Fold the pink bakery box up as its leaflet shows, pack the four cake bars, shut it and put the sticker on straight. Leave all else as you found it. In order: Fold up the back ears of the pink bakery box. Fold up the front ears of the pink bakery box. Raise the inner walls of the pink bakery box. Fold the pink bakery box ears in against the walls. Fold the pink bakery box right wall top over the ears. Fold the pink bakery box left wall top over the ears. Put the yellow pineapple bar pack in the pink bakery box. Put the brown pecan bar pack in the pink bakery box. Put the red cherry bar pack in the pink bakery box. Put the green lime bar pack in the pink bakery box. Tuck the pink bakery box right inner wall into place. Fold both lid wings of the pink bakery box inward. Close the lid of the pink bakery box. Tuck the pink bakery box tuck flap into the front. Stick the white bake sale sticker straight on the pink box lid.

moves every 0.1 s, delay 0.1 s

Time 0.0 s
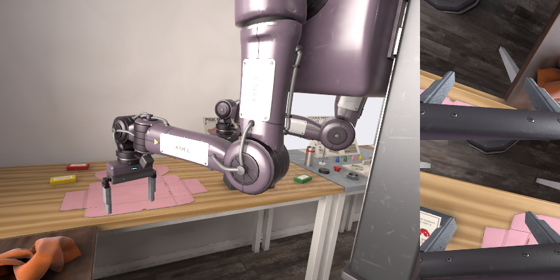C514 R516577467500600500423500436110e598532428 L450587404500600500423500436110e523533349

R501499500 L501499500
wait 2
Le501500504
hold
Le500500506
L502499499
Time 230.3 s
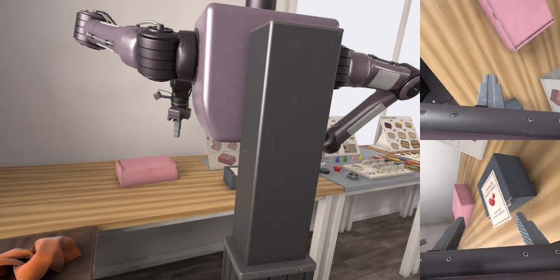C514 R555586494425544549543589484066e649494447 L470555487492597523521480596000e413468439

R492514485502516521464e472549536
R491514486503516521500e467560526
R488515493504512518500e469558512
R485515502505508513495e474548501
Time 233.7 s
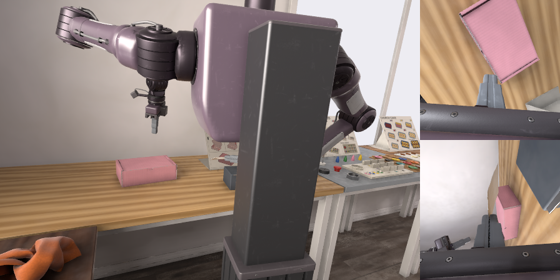C514 R516578501423514562505599484000e626524465 L439556503490597521510480597000e406469429

R450497508500496500500e467513517 L462499520501495501500
R449497508500497500500e465513516 L472500514500496501500
R450497507500497500500e463512515 L486499507
R450497507500497500500e462510514
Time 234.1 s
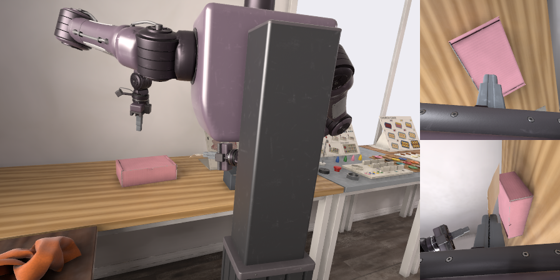C514 R492577505419514558506599485000e610530472 L423556512489597521504480598000e406470430

R450497508500497500500e460509512 L501498499501500500500
R450498508500497499500e459508509
R450498507500497499500e458506507
R450498507500497500500e456505504
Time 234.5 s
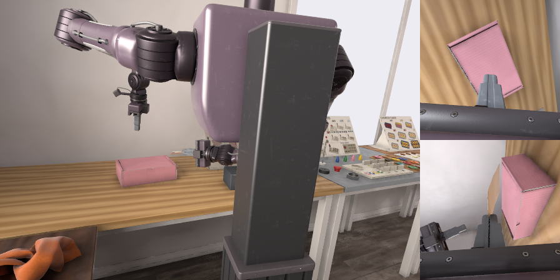C514 R469576508417514554507599485000e592534476 L423556512489597521504479598000e406470429

R450498508500497500500e455504502
R451498508500498500500e454502500 L502499499
R451500507500498500500e452501496
R453502507500497500500
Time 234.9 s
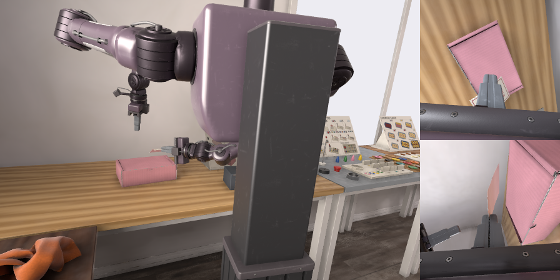C514 R445576512415514551507599486000e571535475 L423556512489597521504479598000e406470429

R469511504
R487518501
R498513500
hold
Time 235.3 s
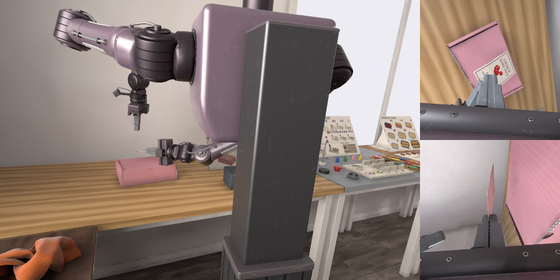C514 R433580514414514549508599486000e561537471 L423556512489597521504479598000e406470429

hold
hold
hold
hold
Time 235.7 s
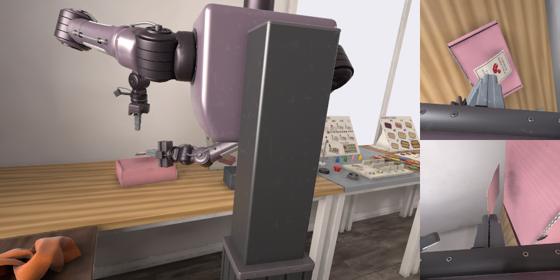C514 R433582514414514549508599486000e560537470 L423556512489597521504479598000e406470429

R502499499
R503499500 L501499500
hold
L502499499
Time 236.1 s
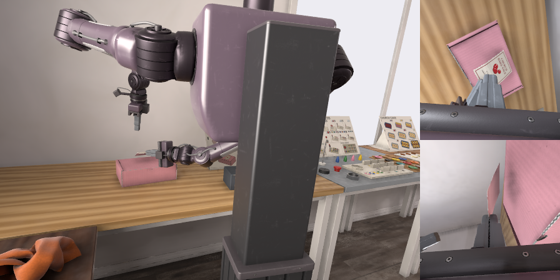C514 R433582514414514549508599486000e560537471 L423556512489597521504479598000e406470430

hold
hold
R503507497 L502510506
R504515496499500500500 L503521514499500500500
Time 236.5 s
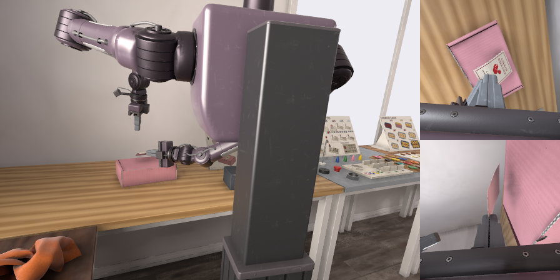C514 R433582514414514549508599486000e560537470 L423556512489597522504479598000e407471431

R503517497 L504530519497500499500e517510529
R502514498500500500500 L505534523e521514533
R502511497 L506536524498500499500e523519532
R503508497 L505536523498500499500e525524531
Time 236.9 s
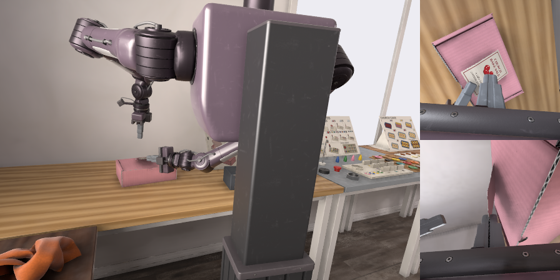C514 R434589513414514549508599485000e557540466 L424571522490598518504482598000e415477444

R502503497 L504538519499500499500e525525527
R501500498 L504539514499500500500
L503533508
L502525502
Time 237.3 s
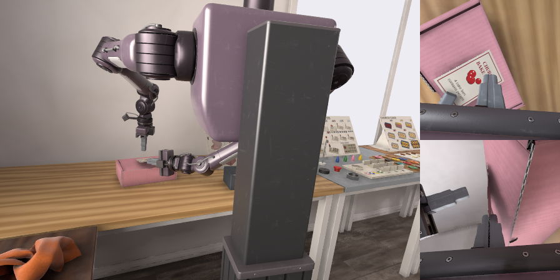C514 R434591513414514549508599485000e557540465 L426588530491599515504486599000e424487453

L501520498
L500515498
R502497499 L501508499
R502495499500500500516
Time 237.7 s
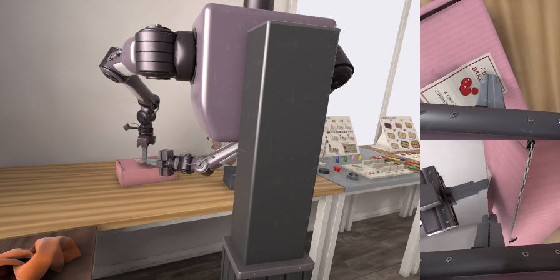C514 R434591513414514549508599485000e557540465 L426596531491598515504485599000e426491454

hold
hold
hold
hold
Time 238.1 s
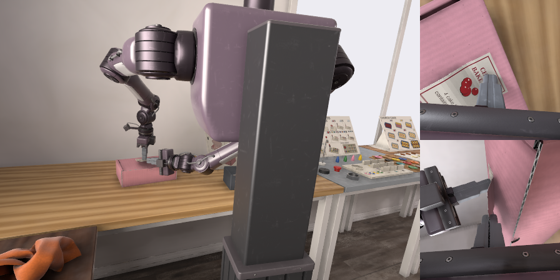C514 R434591513414515549508598485000e557540466 L426596531491598515504485599000e426491454

hold
R503498499
R519496491
R538494485499500499500
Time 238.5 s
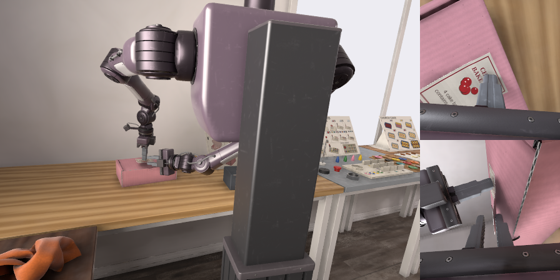C514 R436590512414514549508599485016e562540468 L426596531491598515504485599000e426491454

R547489492498500496500e552489523 L501503499500500500500
R547484505496499494500
R545482513495499492500
R544481516495499492540 L501502499
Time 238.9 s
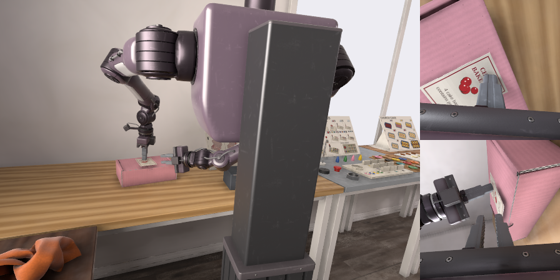C514 R456585510415523547516597481016e585533478 L426596531492598515504485599000e426491454

R543481517495499492540 L501496499
R543480519495499491540e540466511 L502490496
R543479520495499491540e537464508 L510489481
R541479519495499493540e533467504 L516494468
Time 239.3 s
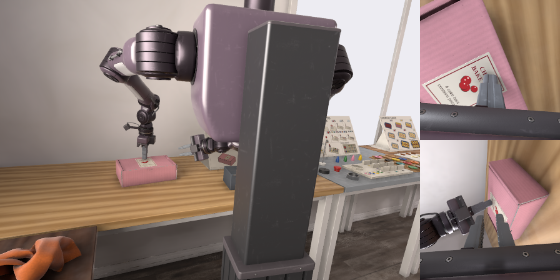C514 R475577519419538544529592474033e604519482 L426594530492598515504485599000e422488452

R534482515496499494540 L512504476
R525487512497499495500 L504512490
R513494508 L501504499
R504498504 L502492498
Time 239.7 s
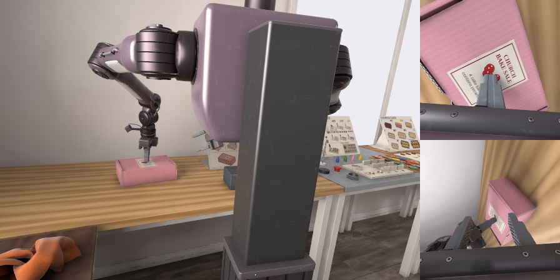C514 R488570525422547541536588470063e613510482 L430596521491598515504485599000e419489449

L509489483
L514495470e488492489
L510505477e495500495
L504513491
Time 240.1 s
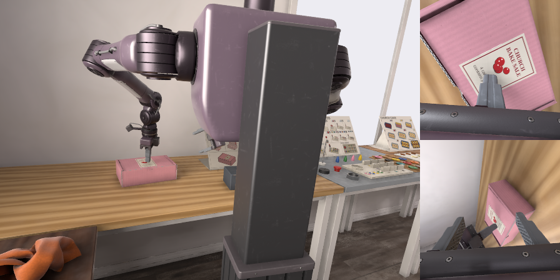C514 R488570526422547541537588470080e613510482 L434593514491598515504485599000e415486444

L501511500
L501504501
hold
hold
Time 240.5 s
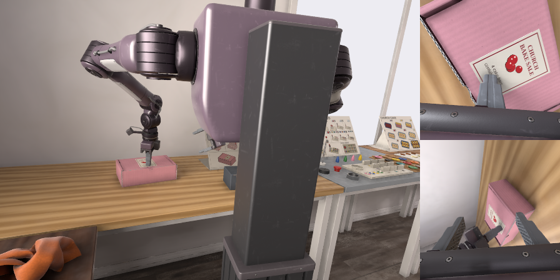C514 R488570526422547541537588470080e613510482 L435597513491598515504485599000e415488445

hold
hold
L501490500
L500477500500500500540
L494462501502500501540
